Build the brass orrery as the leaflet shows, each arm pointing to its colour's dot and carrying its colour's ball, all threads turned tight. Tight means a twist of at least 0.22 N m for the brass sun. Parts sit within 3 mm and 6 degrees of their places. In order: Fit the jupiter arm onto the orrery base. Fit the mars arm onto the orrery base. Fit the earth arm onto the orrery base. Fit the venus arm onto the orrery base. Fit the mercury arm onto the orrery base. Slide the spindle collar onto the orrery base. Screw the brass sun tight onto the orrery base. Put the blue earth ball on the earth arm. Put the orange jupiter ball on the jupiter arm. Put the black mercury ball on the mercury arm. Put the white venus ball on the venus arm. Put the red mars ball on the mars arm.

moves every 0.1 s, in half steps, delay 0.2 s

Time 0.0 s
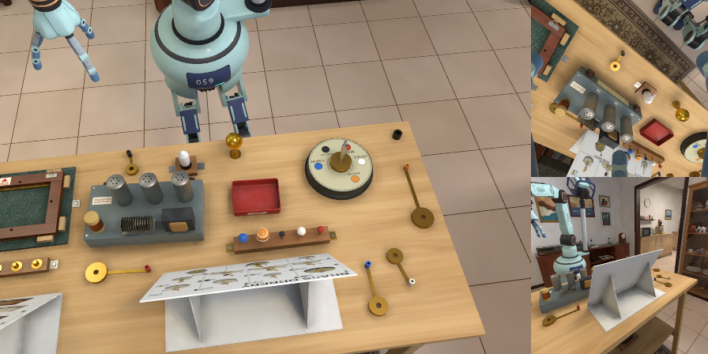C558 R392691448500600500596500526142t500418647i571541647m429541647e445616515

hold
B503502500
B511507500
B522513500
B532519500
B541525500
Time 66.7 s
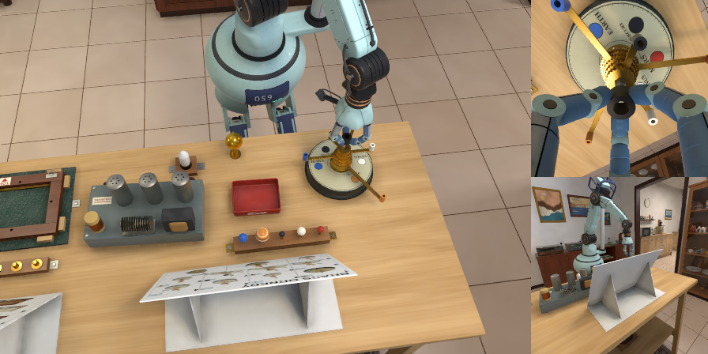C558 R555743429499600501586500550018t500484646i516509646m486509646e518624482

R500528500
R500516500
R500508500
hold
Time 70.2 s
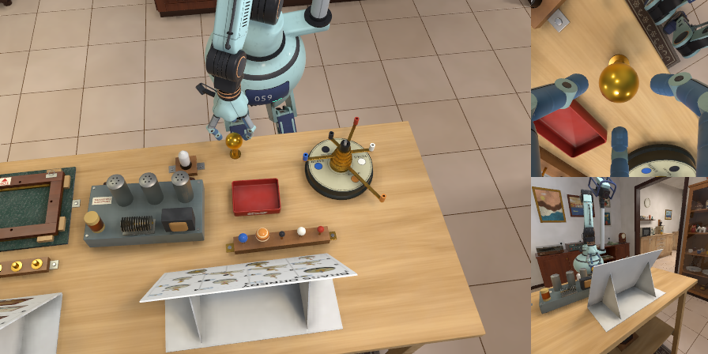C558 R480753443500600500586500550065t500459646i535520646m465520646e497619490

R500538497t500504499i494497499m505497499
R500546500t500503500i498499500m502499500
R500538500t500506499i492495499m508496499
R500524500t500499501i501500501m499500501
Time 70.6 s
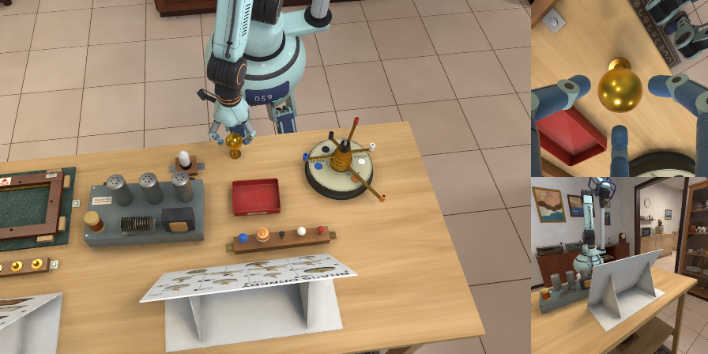C558 R480760443500600500586500550058t500463646i531518646m468518646e495622482

R500510500t500499501
hold
Ri502501500
hold
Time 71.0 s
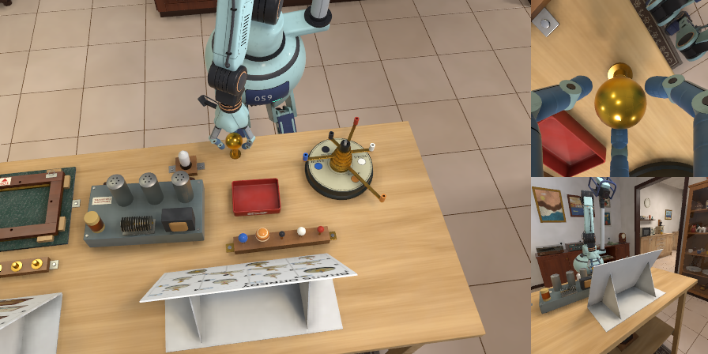C558 R480764443500600500586500550057t500463647i531518647m468518647e494623479

Rt500506500i494497500m505497500
R502502501t500502500i498499500m502499500
R500504503t500507498i491495498m509495498
Rt500506500i496497500m505498500
Rt500505500i496498500m504498500
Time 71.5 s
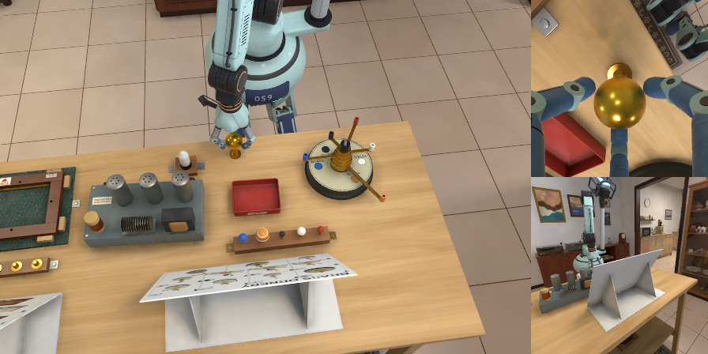C558 R480764443500600500586500550052t500466647i529517647m470517647e494623479

Rt500503499i496498499m505497499
R500498500t500508497i487493495m513492495
R500490500t500515494i480488491m521488491
R503476500500498500500m521488490
R512452497500490500500m520489491
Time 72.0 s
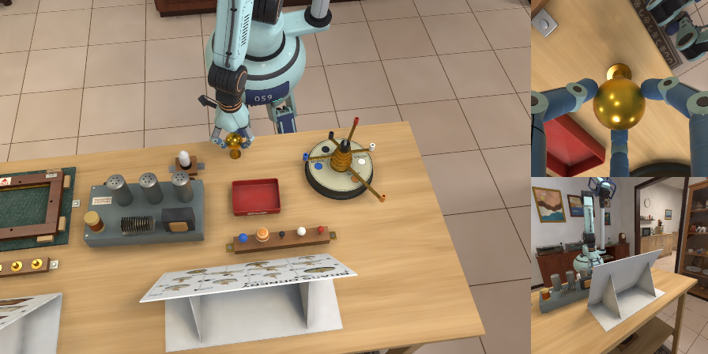C558 R480764443500600500586500550045t500469646i526515646m473515646e494623480

R524436496500480500500
R541436494500472500500
R554442490501466498500
R562452486501464498500
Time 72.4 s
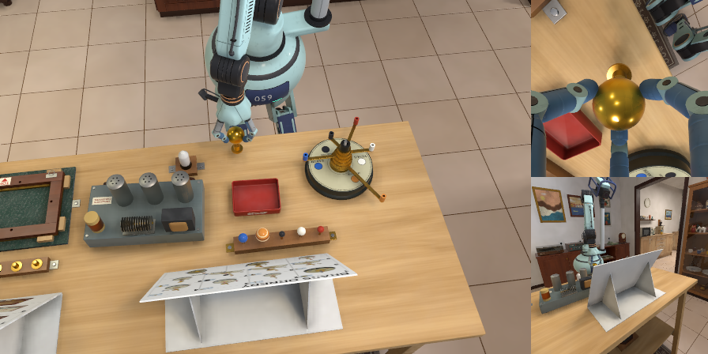C558 R484753442499600499581501559044t500469646i526514646m474515646e499618492

R568456485501462498500
R572460486501462498500
R574464485500464500500
R574470485501464498500
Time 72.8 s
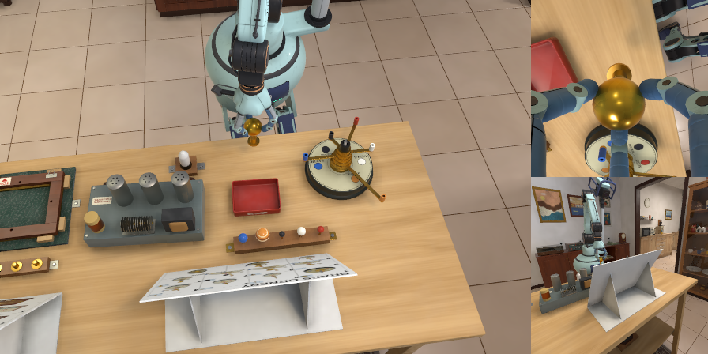C558 R498742440499600500561500579044t500469646i526514646m474515646e502616500

R575472486501462498500
R577470484500462497500
R577470484500464497500
R577470484501464498500
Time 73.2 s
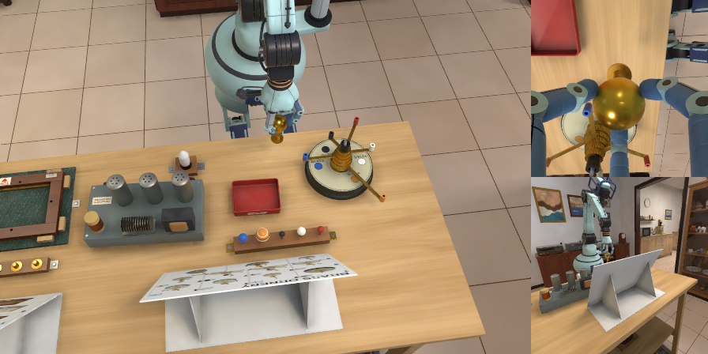C558 R512736437499600500539500592044t500469646i526514646m474515646e503616501

R574472485501464498500
R575474486500462497500
R577474484500462497500
R577474484501464498500
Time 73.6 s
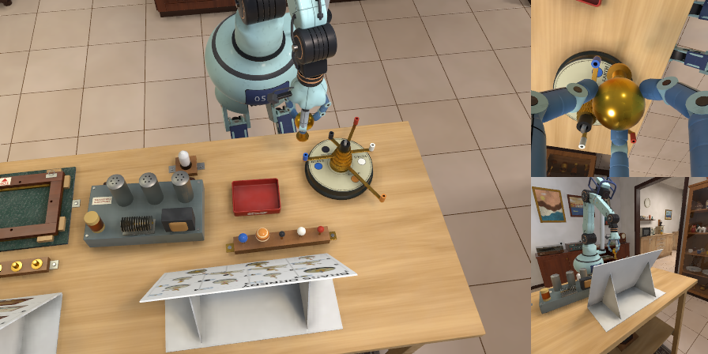C558 R531728433499600500509500600044t500469646i526514646m474515646e505616499

R577476484501466498500i480490491
R572482486501470498500
R560492489500478500500
R537504492498488499500
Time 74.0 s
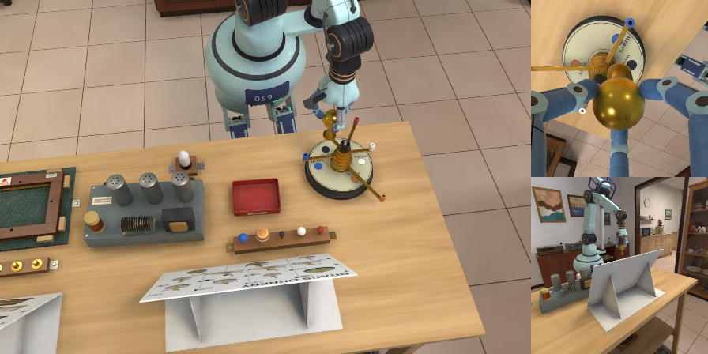C558 R546723431499600500484500599044t500469646i526514646m474515646e508617496

R517512495
R503510500
hold
R500500500
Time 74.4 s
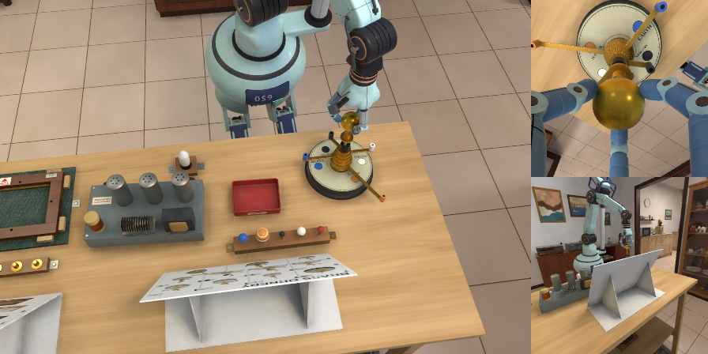C558 R555724429499600500474500596044t500469646i526515646m474515646e512619491

hold
R500500500
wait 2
R500506500
R497512500
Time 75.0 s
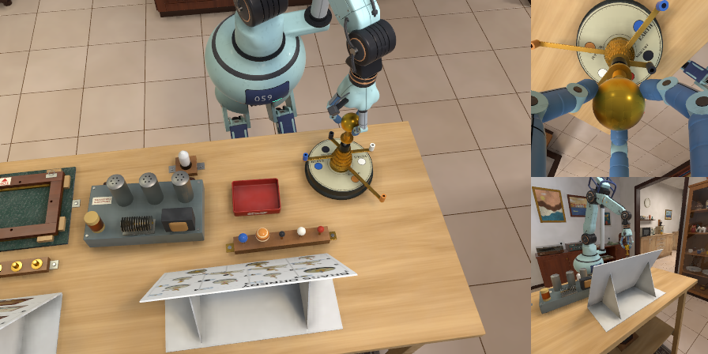C558 R555724429500600500474500597044t500469646i526515646m474515646e512619492

R497512500
R499512502
R500514500
R500514500
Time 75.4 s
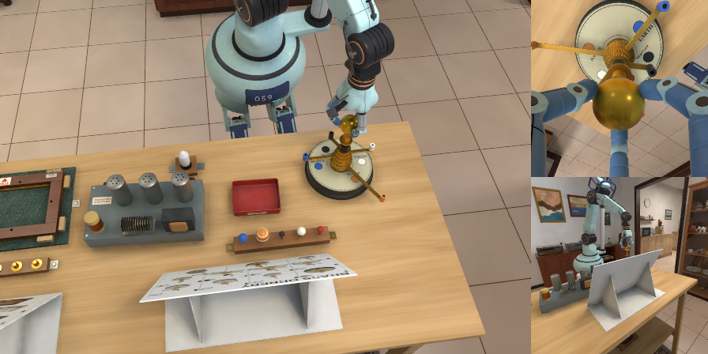C558 R555727429500600500474500597044t500469646i526515646m474515646e513620491

hold
hold
hold
R500502500500524500500
R500502500500552500500
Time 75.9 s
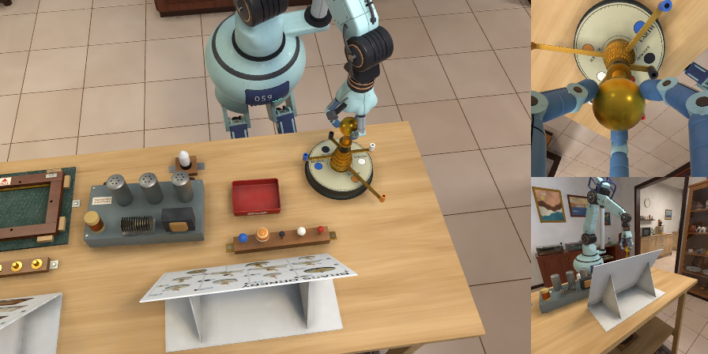C558 R555729429500600500474500597044t500470646i525515646m474515646e513620490

R500502500500578500500
R500502500500598500500
R501502498500604500500
R501502498500606500500
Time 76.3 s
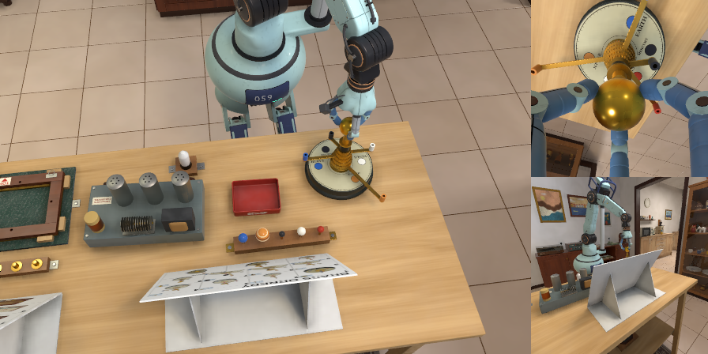C558 R555729429500600499519501598044t500470646i526515646m474515646e513620490

R501502498500608500500
R501502498500608500500
R501502498500608500500
R500502497500608500500
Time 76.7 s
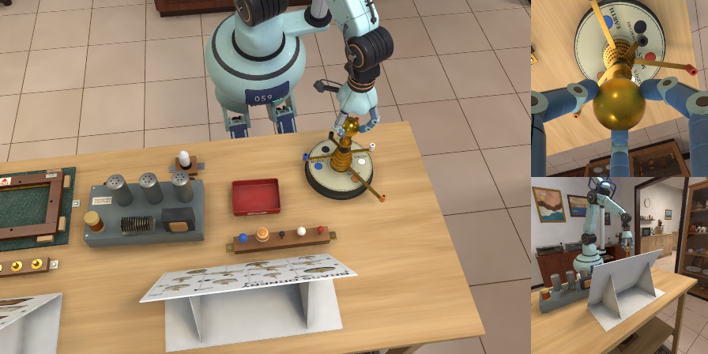C558 R555729429500600500584500555044t500470646i526515646m474515646e513620490

R500502497500606500500
R500502497500608500500i480491492m518488492
R500502497500608500500
R500502497500606500500
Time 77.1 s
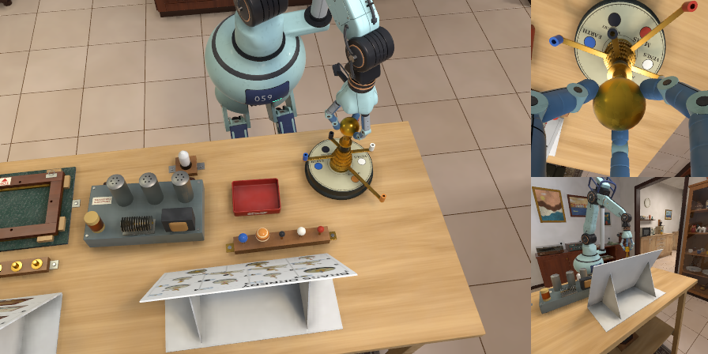C558 R555729429500600500597500476044t500470646i526514646m474515646e513620489

R500502497498608499500
R500502497498608499500
R497502498500606500500
R497502498500608500500
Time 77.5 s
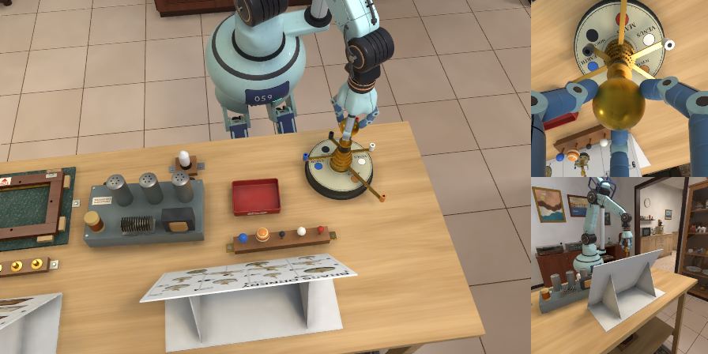C558 R555729429500600500550500413044t500469646i526515646m474515646e513620490

R497502498500606500500
R497502498500606500500
R498502499499606502500
R498502499499606502500
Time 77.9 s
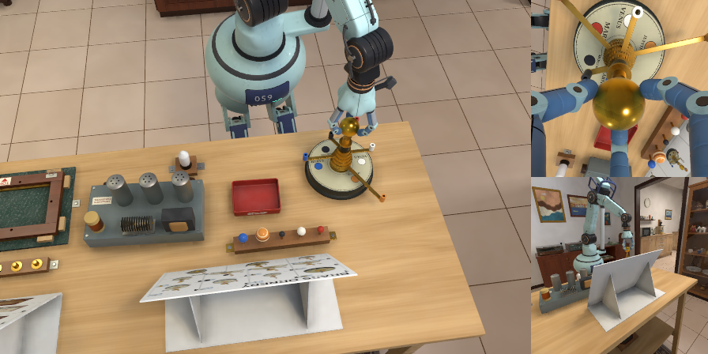C558 R555729429500600500471500404044t500469646i526514646m474515646e513620489

R497502500500608500500
R497502500500608500500
R497502500500606500500
R497502500500606500500
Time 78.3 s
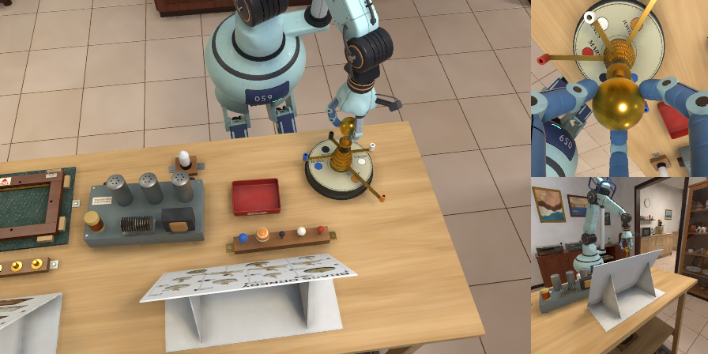C558 R555729429500600500411500455044t500469646i526514646m474514646e513620490

R498502499499606502500
R500502500500604503500
R500502500500588500500
R500502500500564500500
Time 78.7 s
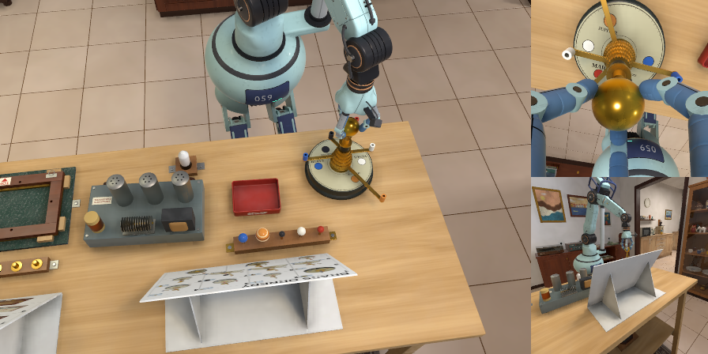C558 R555729429500600500406500534044t500469646i525515646m473514646e513620490

R500502500500534500500
hold
hold
Rt500511496i485493494m515492494
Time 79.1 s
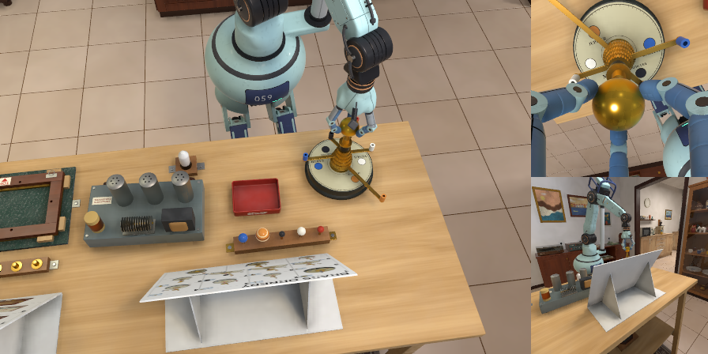C558 R555729429500600500426500568044t500469646i525515646m473514646e513620490

Rt500504499i495497499m505497499
Rt500499500i501500500m499500500
R500502500500496500500t500497500i503502500m498501500
R500502500500476500500t500496500i504502500m496502500
R500500500500450500500m497502500
R498500499500426500500i503502500
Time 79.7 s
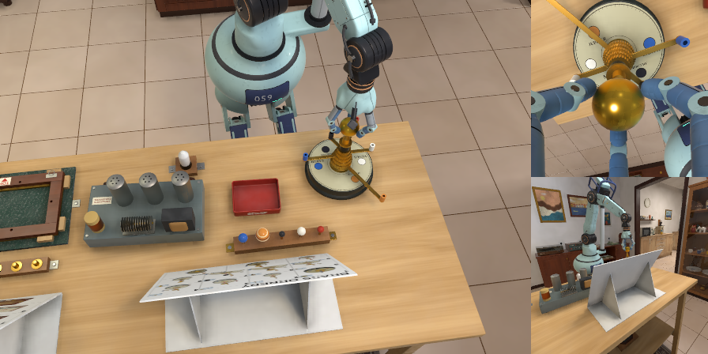C558 R555729429500600500424500565049t500467646i527516646m471515646e513620490

R498500499500406500500t500499500m499502500
R500500500500400500500t500499500i502501500
R501500498500400500500
R501500498500400500500
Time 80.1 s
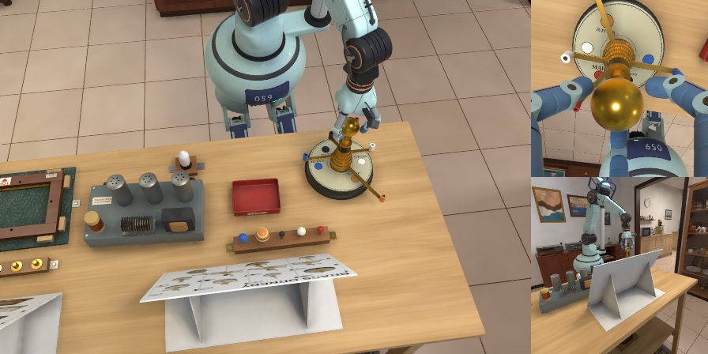C558 R555729429500600500401500510055t500464646i531518646m469518646e513620490

R498500499500400500500
R500500500500398500500
R500500500502400501500
R501500498502398501500
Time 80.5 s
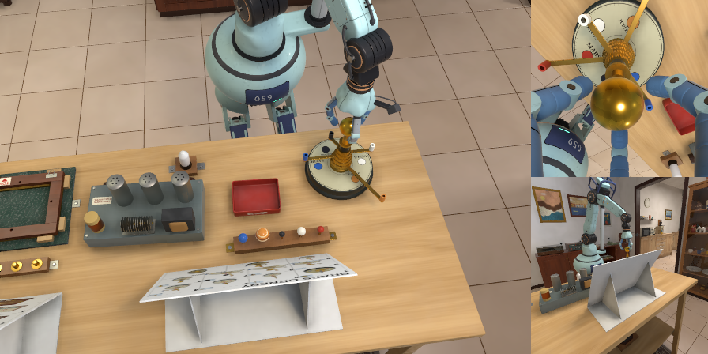C558 R555729429500600500422500438057t500464646i531518646m468518646e513620490

R501500498500398500500
R500500500501400498500
R500500500501400498500
R500500500500398500500
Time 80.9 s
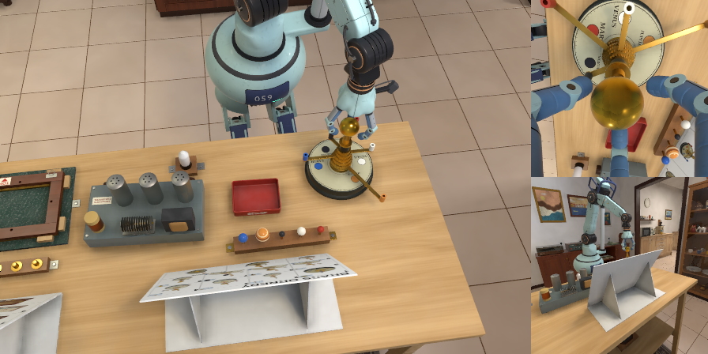C558 R555729428500600500488500401057t500464646i532518646m468518646e513620489

R502500501500398500500
R502500501500398500500
R500500500500398500500
R500500500500398500500
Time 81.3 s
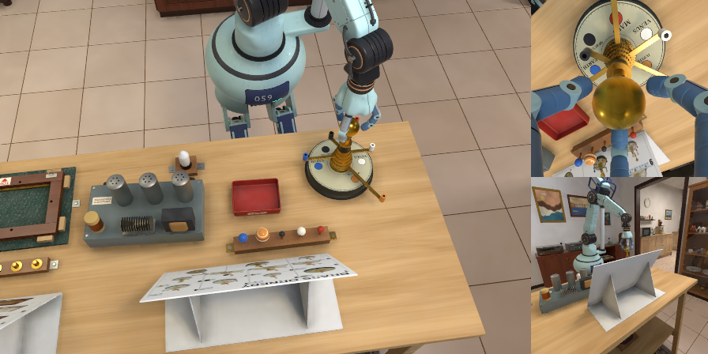C558 R555729429500600500568500427057t500464646i532518646m468518646e513620489

R502500501500398500500
R502500501500398500500
R500500500500398500500
R500500500500400500500
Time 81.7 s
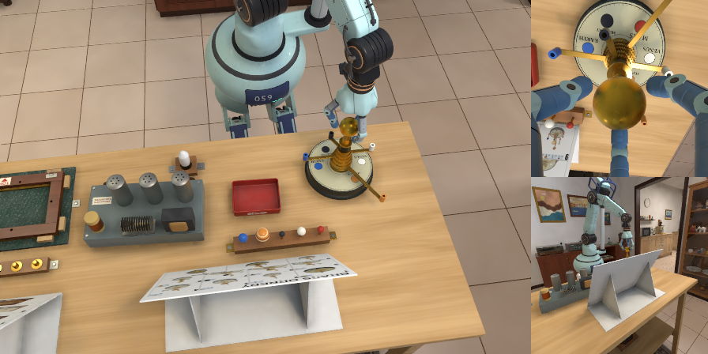C558 R555729429500600500600500497057t500464646i532518646m468518646e513620489

R499500502500398500500
R499500502500398500500
R500500500500398500500
R500500500500396500500
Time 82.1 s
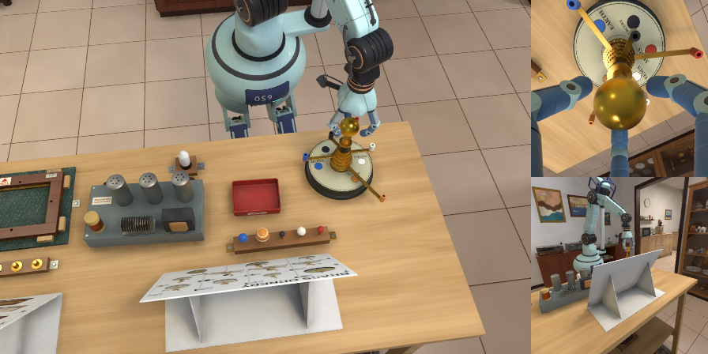C558 R555729429500600500580500560057t500464646i532518646m468518646e513620489

R499500502500402500500t500505500i495497500m505497500
R499500502500420500500t500501500i499499500m502499500
R500500500500438500500t500506499i492495498m509495498
R500502500500466500500t500504500i496498500m504498500
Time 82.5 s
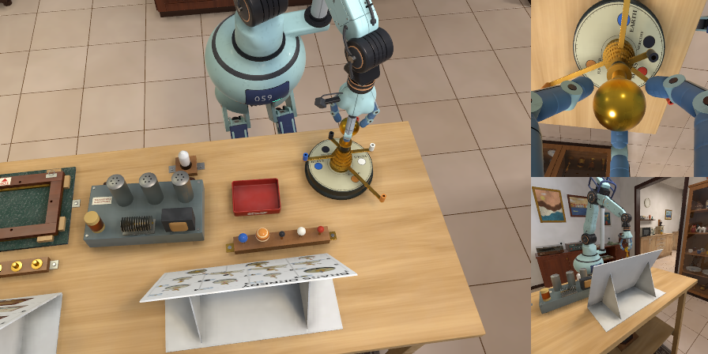C558 R555729429500600500518500598052t500466646i530517646m470517646e513620489

Rm500500501
Ri497498500m504498499
R500502500500504500500t500508497i489493496m513493495
R500502500500524500500t500514495i482489492m521489491
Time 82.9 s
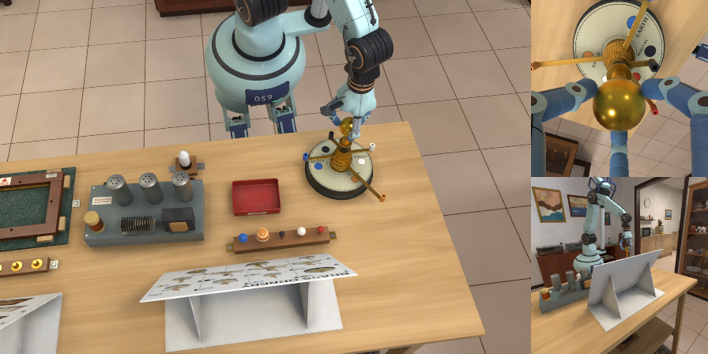C558 R555729429500600500496500600047t500468646i527516646m472516647e513620489

R500502500500548500500t500515494i481489491m521489490
R500500500500574500500t500514495m520488491
R500500500500594500500
R501500498500600500500m519488492
